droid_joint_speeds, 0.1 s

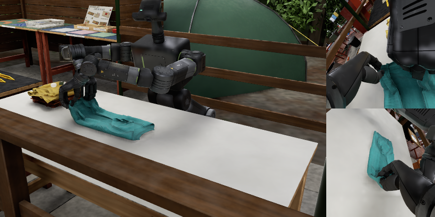R joints 104 49 -77 109 98 -68 -10, 499 -117 76, 0 -6 -100, 34 94 -5, 0, tips 12 53 119, 22 52 124, 3 58 126, -12 50 122, -28 52 109. L joints 101 4 -72 60 90 -66 -17, 624 -110 75, 0 -4 -100, -34 94 -4, 0, tips 17 -47 120, 20 -62 126, 4 -59 125, -13 -53 121, -28 -55 109. Torso joints 130. Base. Camera 1557 983 600, -78 -51 -36, -55 84 1

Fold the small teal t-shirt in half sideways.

[0.18, -0.17, 0.02, -0.01, -0.04, -0.14, 0.19, 1.00, 0.000, 0.000, 0.000, 0.000, 0.000, 0.000, 0.000, 0.000, 0.000, 0.000, 0.000, 0.000, 0.000, 0.000, 0.000, 0.00, 0.18, 0.12, 0.22, 0.05, 0.03, 0.03, 1.00, 0.000, 0.000, 0.000, 0.000, 0.000, 0.000, 0.000, 0.000, 0.000, 0.000, 0.000, 0.000, 0.000, 0.000, 0.000, 0.000, 0.000, 0.000, 0.00]
